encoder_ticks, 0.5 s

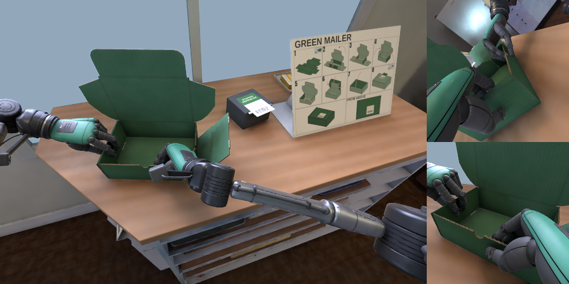R joints 46 26 -74 114 4 -51 91, 421 140 50, 10 62 -77, 96 15 24, 0, tips 22 39 124, 23 52 125, 4 47 123, -12 45 120, -28 49 109. L joints 29 48 -13 77 110 -90 -95, 477 291 51, 16 -40 -90, 9 91 -39, 3, tips 12 -39 122, 21 -57 124, 0 -57 124, -10 -43 56, -22 -42 51. Torso joints 290. Base. Head 0 42. Camera 117 0 475, 69 0 -73, 0 -100 0
2568,2347,1201,3349,2098,1467,3084,0,22,39,124,23,52,125,4,47,123,-12,45,120,-28,49,109,2380,2594,1903,2921,3300,1023,969,3,12,-39,122,21,-57,124,0,-57,124,-10,-43,56,-22,-42,51,290,0,0,2048,2047,2526

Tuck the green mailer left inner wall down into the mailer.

2569,2342,1201,3335,2102,1470,3081,1,22,37,123,23,55,125,3,49,122,-12,48,120,-28,53,109,2389,2582,1888,2894,3293,1016,969,1,19,-65,110,20,-41,117,5,-41,114,-10,-43,56,-21,-41,52,289,0,0,2048,2047,2525
